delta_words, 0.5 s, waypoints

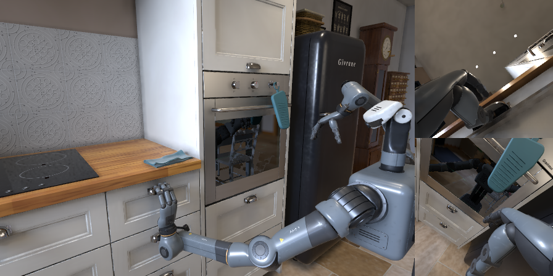R 542 224 1073, 0 100 0, -60 0 80, 96, tips 17 -13 122, 29 106 123, 6 107 125, -18 107 121. L -178 365 857, -45 -68 58, -39 74 56, 29, tips 17 -22 123, 25 -67 125, 6 -69 124, -14 -68 121. Camera 1201, 0 19 98, 100 1 0

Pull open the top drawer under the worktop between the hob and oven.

R right 0 L up 1 away 3 tipaway 0 close 4t500504501i499510500m500509500r500509500
